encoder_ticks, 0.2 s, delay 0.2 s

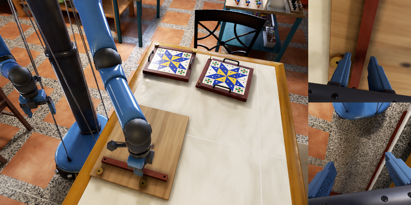R joints -32 -10 125 0 -115 32, 312 -69 1022, 0 0 -100, 0 100 0, 94. L joints 11 52 42 0 -94 50, 695 331 1073, -1 0 -100, -87 49 1, 34. Torso joints 845. Base. Camera 1035 302 1793, -65 14 -74, 21 98 1
1679,1929,3474,2048,741,2417,94,2169,2638,2522,2048,980,2618,34,845,0,0,2048

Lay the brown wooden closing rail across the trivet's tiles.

1679,1929,3474,2048,741,2417,94,2169,2641,2479,2048,1022,2618,34,845,0,0,2048
